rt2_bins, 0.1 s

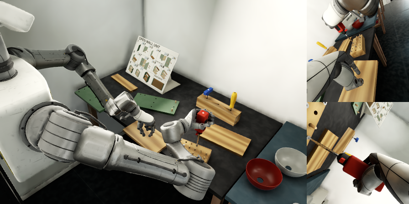R 743 -273 970, 70 -71 -9, 72 70 2, 0, tips 17 38 130, 24 58 133, 6 49 130, -11 54 128. L 562 -14 822, 0 0 -100, -64 77 0, 5, tips 16 -35 134, 17 -66 135, 7 -47 80, -11 -43 71. Base. Camera -51 -673 1736, 56 56 -61, 71 -71 0

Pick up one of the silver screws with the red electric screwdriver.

0 128 128 127 128 128 128 255 128 128 128 128 128 128 128 128 128 128 128 128 128 128 128 128 128 128 242 128 128 128 128 128 128 128 128 128 128 128 128 128 128 128
